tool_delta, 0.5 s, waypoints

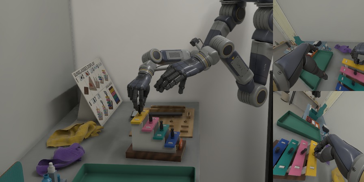R -5 451 1434, -12 97 -21, -41 -24 -88, 4, tips 14 34 124, 23 51 126, 6 55 125, -10 43 56, -22 42 50. L 103 338 1288, -48 87 10, 74 34 58, 96, tips 15 12 123, 21 -106 124, 4 -106 125, -13 -107 122, -28 -104 102. Base. Camera 1438, -1 26 97, 100 4 0

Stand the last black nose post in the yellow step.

R500498503499499500496t502514496i498492497m500494497r500500500l501499500 L500500500 B500500500
